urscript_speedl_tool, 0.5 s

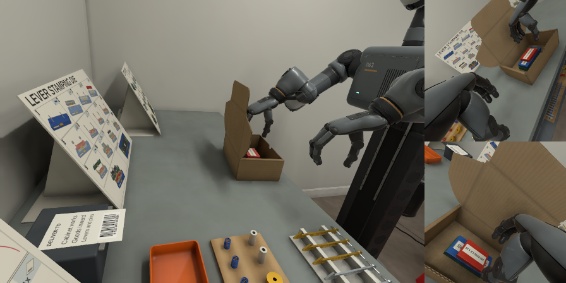R 181 252 735, 0 100 0, -99 0 -13, 58, tips 16 9 124, 27 84 125, 6 84 124, -16 84 121. L 326 212 489, -1 100 0, 97 1 -24, 57, tips 17 -10 124, 27 -83 125, 6 -83 125, -16 -84 121. Base. Camera 369, 4 38 92, 99 -11 0

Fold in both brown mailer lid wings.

speedl(in_tool([-0.104, 0.005, -0.093, -0.22, 0.13, -0.14]), a=5) # right
rq_move(129) # right
set_thumb([0.000, 0.011, 0.000]) # right
set_index([-0.001, -0.010, 0.000]) # right
set_middle([0.000, -0.009, 0.000]) # right
set_ring([0.003, -0.015, 0.000]) # right
speedl(in_tool([-0.011, -0.082, -0.028, 0.17, 0.45, -0.27]), a=5) # left
rq_move(122) # left
set_thumb([0.001, -0.010, 0.002]) # left
set_index([-0.001, 0.009, -0.001]) # left
set_middle([0.000, 0.007, -0.001]) # left
set_ring([0.002, 0.015, 0.000]) # left
set_base([0.000, 0.000, 0.000])
